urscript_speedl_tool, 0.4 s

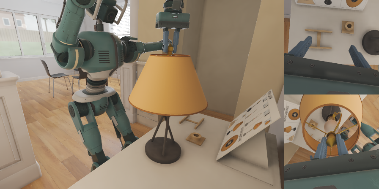R 106 9 579, -1 100 2, -99 0 -17, 24. L 268 253 855, 38 83 -41, -74 0 -67, 100. Base. Camera 473, 0 31 95, 100 -2 0

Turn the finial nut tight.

speedl(in_tool([0.000, 0.000, 0.000, 0.00, 0.00, 0.00]), a=5) # right
rq_move(166) # right
speedl(in_tool([0.000, 0.000, 0.000, 0.00, 0.00, 0.00]), a=5) # left
rq_move(24) # left
set_base([0.000, 0.000, 0.000])
